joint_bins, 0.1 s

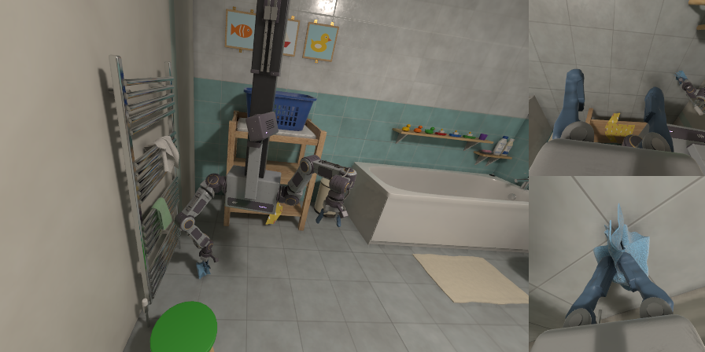R joints 52 27 25 93 10 38 71, 96 -250 118, -2 -5 -100, 98 -18 -1, 2. L joints 161 8 -41 72 -77 -84 36, 353 369 769, 0 0 -100, 0 -100 0, 72. Torso joints 25. Base. Camera 1164 125 1303, -91 -6 -41, -11 99 12

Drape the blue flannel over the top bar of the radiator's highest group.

131 128 127 132 127 129 125 0 128 128 128 128 128 128 128 255 128 128 128 128
